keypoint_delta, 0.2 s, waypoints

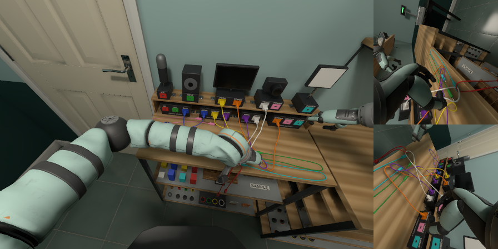R 456 368 317, 21 90 38, -88 0 48, 15, tips 14 20 91, 14 59 92, 5 37 62. L 201 452 232, 4 90 43, -99 -1 11, 15, tips 14 -20 90, 14 -59 92, 5 -37 62. Base. Head 0 41. Camera 1366, 0 75 66, 100 0 0

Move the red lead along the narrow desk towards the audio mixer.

R500500500495500502503500498t500500500i500500500m500500500 L520509500500499503509499500t500500500m500500500 B500500500
